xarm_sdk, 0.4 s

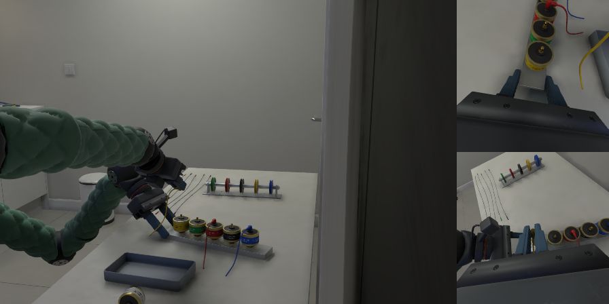R 636 448 149, 23 74 -64, 95 -30 0, 9. L 603 461 18, 69 -20 -69, -27 -96 0, 50. Camera 999 -639 491, -20 95 -22, 98 21 -1
right.set_servo_cartesian([636.0, 447.5, 149.2, 179.9, -50.6, 72.5])
right.set_gripper_position(71)
left.set_servo_cartesian([603.2, 461.4, 17.8, -180.0, -46.2, -15.9])
left.set_gripper_position(385)

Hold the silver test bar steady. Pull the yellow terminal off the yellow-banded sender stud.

right.set_servo_cartesian([636.0, 447.7, 148.7, 179.8, -50.7, 72.5])
right.set_gripper_position(0)
left.set_servo_cartesian([603.4, 461.3, 17.8, -180.0, -46.0, -16.0])
left.set_gripper_position(307)
